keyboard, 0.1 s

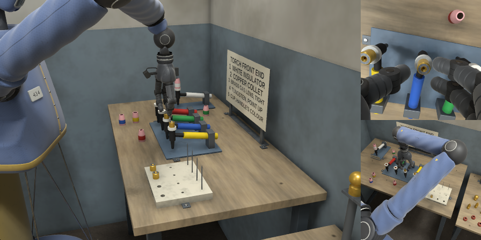R -63 457 1265, 0 100 0, -37 0 93, 29, tips 0 -26 177, 15 25 178, -15 25 178. Base. Camera 611, -1 37 93, 100 2 0

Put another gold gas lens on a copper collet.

> a1 r7 s13 q3
